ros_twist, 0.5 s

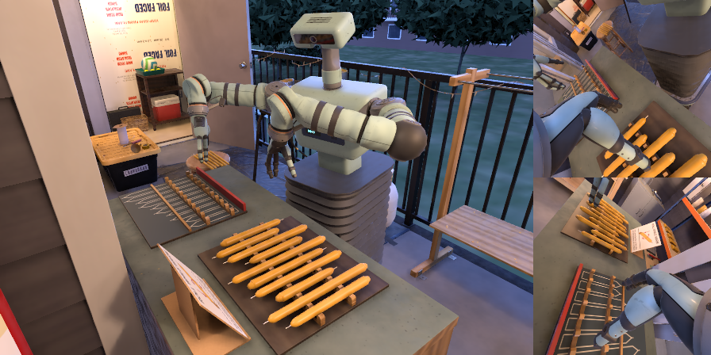R 472 -192 1051, -12 -13 -98, 67 73 -17, 81, tips 13 -10 103, 18 89 104, 3 90 105. L 440 118 1051, 7 33 -94, 18 92 34, 81, tips 13 10 103, 18 -89 104, 3 -90 105. Base. Camera 1080 711 1468, -63 -64 -44, -70 71 -4

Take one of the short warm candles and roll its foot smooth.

right_twist: {linear: {x: 0.003, y: 0.001, z: -0.054}, angular: {x: 0.00, y: 0.00, z: 0.00}}
right_gripper: {position: 0.055}
right_thumb: {thumb_x: 0.001, thumb_y: 0.035, thumb_z: 0.002}
right_index: {index_x: 0.000, index_y: -0.035, index_z: 0.002}
right_middle: {middle_x: 0.000, middle_y: -0.036, middle_z: 0.000}
left_twist: {linear: {x: 0.081, y: -0.065, z: -0.106}, angular: {x: 0.06, y: -0.01, z: 0.00}}
left_gripper: {position: 0.054}
left_thumb: {thumb_x: 0.000, thumb_y: -0.035, thumb_z: 0.002}
left_index: {index_x: 0.000, index_y: 0.035, index_z: 0.002}
left_middle: {middle_x: 0.000, middle_y: 0.036, middle_z: 0.000}
cmd_vel: {linear: {x: 0.000, y: 0.000}, angular: {z: 0.000}}
